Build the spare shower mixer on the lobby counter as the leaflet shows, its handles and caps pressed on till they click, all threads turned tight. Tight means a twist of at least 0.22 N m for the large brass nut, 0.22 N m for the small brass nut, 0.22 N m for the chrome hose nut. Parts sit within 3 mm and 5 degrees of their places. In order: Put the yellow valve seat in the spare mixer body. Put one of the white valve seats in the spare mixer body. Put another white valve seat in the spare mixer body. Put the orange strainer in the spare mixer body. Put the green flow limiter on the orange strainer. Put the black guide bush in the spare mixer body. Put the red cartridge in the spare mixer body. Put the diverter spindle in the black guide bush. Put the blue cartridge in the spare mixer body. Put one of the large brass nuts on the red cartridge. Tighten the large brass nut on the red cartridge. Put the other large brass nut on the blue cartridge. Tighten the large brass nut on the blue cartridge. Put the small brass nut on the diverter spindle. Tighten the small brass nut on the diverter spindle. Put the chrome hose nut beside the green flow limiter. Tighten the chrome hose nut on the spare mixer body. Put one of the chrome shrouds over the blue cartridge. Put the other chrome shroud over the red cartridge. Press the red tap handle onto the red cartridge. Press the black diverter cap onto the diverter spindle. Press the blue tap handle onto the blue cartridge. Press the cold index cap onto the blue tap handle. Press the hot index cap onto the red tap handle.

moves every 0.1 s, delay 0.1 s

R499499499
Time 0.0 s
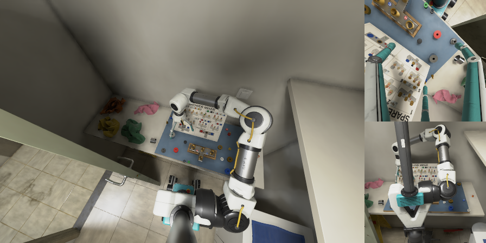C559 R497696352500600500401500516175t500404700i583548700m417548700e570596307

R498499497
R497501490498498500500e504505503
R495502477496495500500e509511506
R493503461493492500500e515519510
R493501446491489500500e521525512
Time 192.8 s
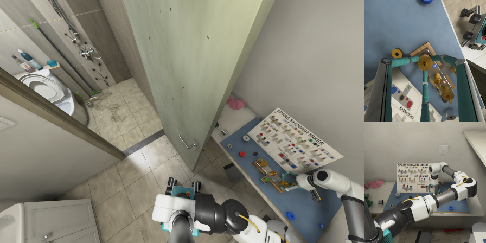C559 R668724263500600500417500556036t500476698i521512699m479513698e631643181

R499497499500532500500
R498497499500532500500
R498497499500532500500
R498497499500532500500
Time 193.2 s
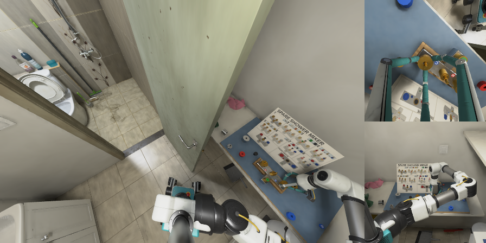C559 R668724262500600500441500581036t500476698i521512699m479513698e630642181

R498497500500531500500e501501501
R498497500500531500500
R498497500500531500500
R498497500500532500500
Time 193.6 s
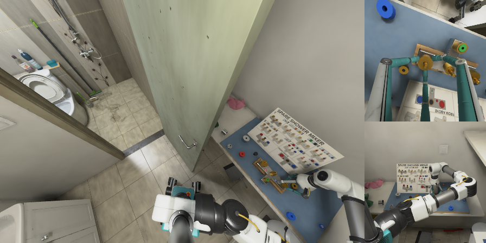C559 R668724262500600500471500596036t500476698i521512699m479513698e630642181

R498497500500532499500e501502501
R499497499500532499500
R499497499500530500500
R499497499500522500500
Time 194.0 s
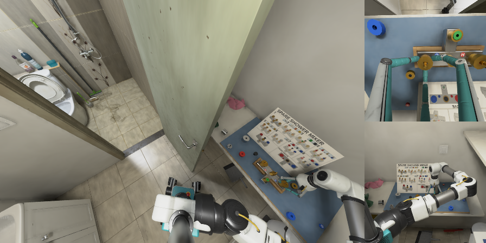C559 R668724263500600500505500600036t500476698i521512699m479513698e630642181

hold
Rt500532489i456477479m540473480
hold
hold
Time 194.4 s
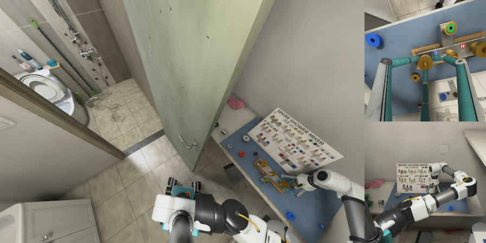C559 R668724262500600500520500598036t500476698i521512699m479512698e630642181

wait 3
R499496500
hold
hold
R499496499500501500500t500524492i466482485m531480486
Rt500508498i488494497m511493497
R499496499500503500500t500499500i500501500m499500500
R498496499500500500500t500499500i501501500m499500500
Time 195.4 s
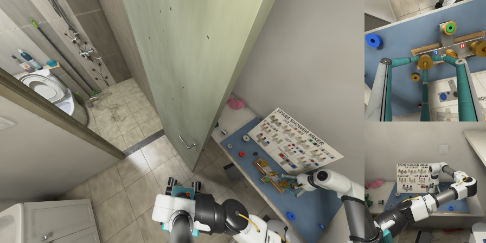C559 R668724262500600500520500598038t500475698i523513699m478513699e630642181

R498497500500480500500t500499500m498500500
R498498500500455500500t500498500i501500500m499501500e502503503
R499499500500434500500m499501500
R499499499500424499500e502508502
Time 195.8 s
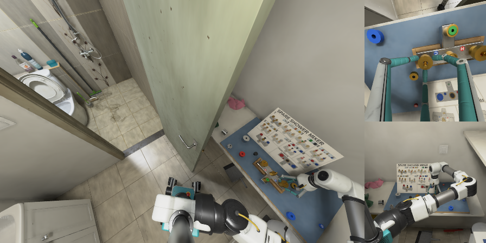C559 R668723263500600500496500600043t500472698i524514699m476514699e631642181

R499499499500421499500i502501500m499501500
R498499500500420499500m499501500
R498499500500419500500t500499501m499501500e502505502
R499498500500419500500t500498501i501501500m499500500
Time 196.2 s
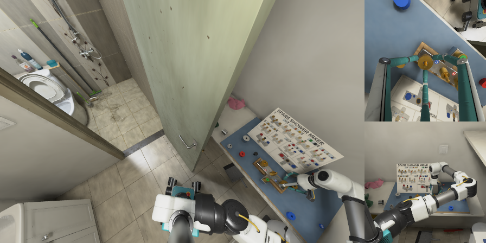C559 R668723263500600500422500563046t500471698i526515699m475515699e631643181

R499498500500419500500m499500500e502507502
R499498499500419499500t500502500i498499500m502499500
R498498500500419499500t500504500i496498500m504498500e501506501
R498498499500423500500t500504500i496498500
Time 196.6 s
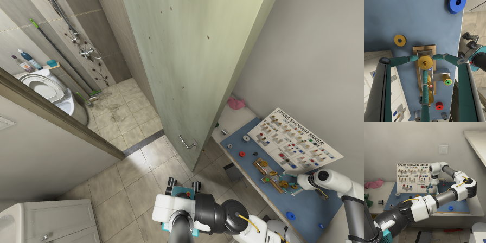C559 R668723263500600500402500481045t500471699i525515699m475515699e631645181

R499498500500444500500t500500501i499499500m501499500
R499499500500467500500t500513497i484490495m516491495
Rt500526491i468481487m533482487
Rt500533487i459476480m542476480
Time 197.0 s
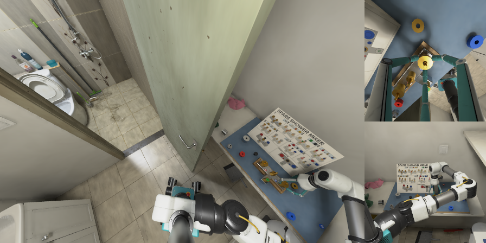C559 R668723262500600500429500430038t500475699i521513699m478513699e631645181

Rt500529489i464477482m539478482
Rt500527490i466477484m537478483
R498497499500501500500t500526491m536479484
R498497499500509500500t500527490m538478482
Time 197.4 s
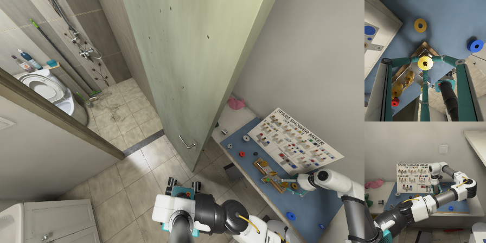C559 R668723262500600500430500428036t500476698i520513698m478513699e631645181

R498497499500517500500t500529490i464477483m539478482
R498497499500523500500e501502501
R498497499501526500500t500530489i461477481m539476481
R498498499501528500500
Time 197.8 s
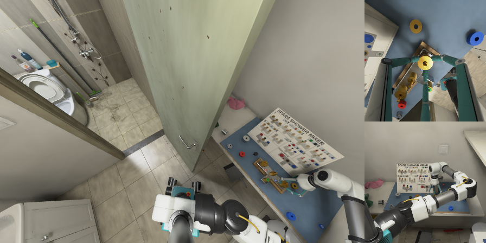C559 R668723262500600500417500444036t500476698i521512698m479513699e631645181

R498497499500528500500i462478482m537475481
R498497499500528500500
R498497499500528500500e501500502
R498497499500528500500i460479481m537474481
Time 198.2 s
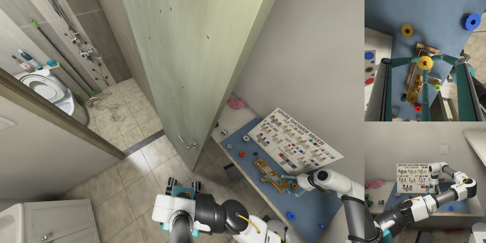C559 R668723262500600500404500471036t500476698i521511698m480514699e631644181

R498497499500527500500
R498497499500523500500
R498497499501517500500t500531489i459480481m537473480
R498497499501513500500
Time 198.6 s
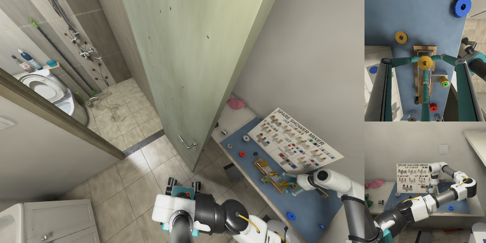C559 R668723262500600500400500496036t500475698i521511698m480514699e631644181

R498497499501511500500
R498498499500498500500
Ri459481481m536471480
hold
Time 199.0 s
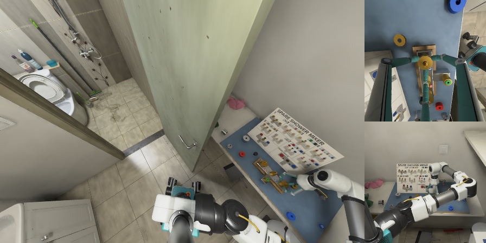C559 R668723262500600500400500499036t500475698i521512698m479513699e630643181

hold
hold
R498498500500511500500
R498498500500520500500i460479481m538473480
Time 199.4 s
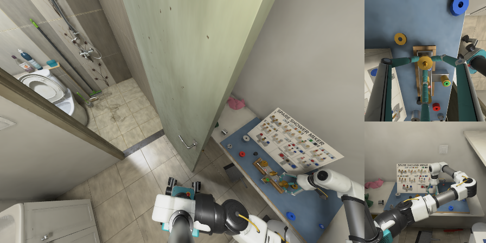C559 R668723262500600500400500501036t500475698i521512698m479513699e631643181

R498498499500520500500
Ri459480481m537471480
Ri458481481
hold
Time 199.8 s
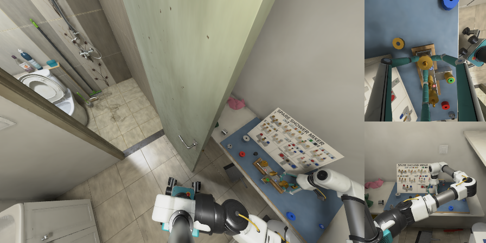C559 R668723262500600499401500515036t500475698i521511698m480513699e631642181

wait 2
Rt500516495i478491492m519484492
Rt500501500i500500501m500500501
R499498499t500499500i501500500m499500500
R499497499t500499500i501501500m499500500
R499489499t500499499i501501499m499500499e501504501
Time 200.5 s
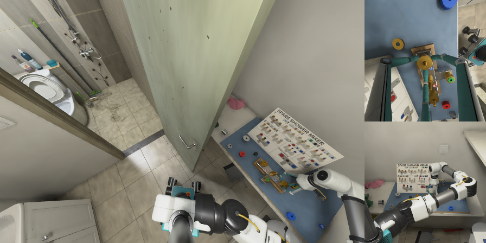C559 R668723262500600499401500516041t500472698i523511699m477515699e631642181

R499479500500499500500t500498500i502502500m499500500
R500469500501489500500t500497500i503502500m498501499
R501465499500476500500t500500501i502501501m498501500
R508467498500460499500t500500501i501502501
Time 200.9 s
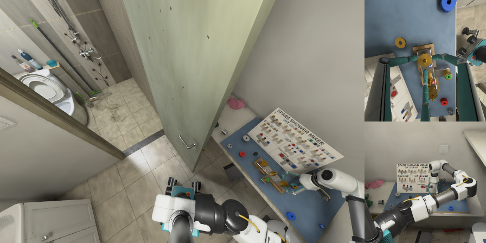C559 R668716262500600500400500507046t500470698i526513699m475516699e631642181

R515472498500448499500t500500501m499500501e505503508
R524483498500440500500t500499500m499500500e506506509
R529493498500436500500t500499500i501501500e508509512
R532503497500435500500
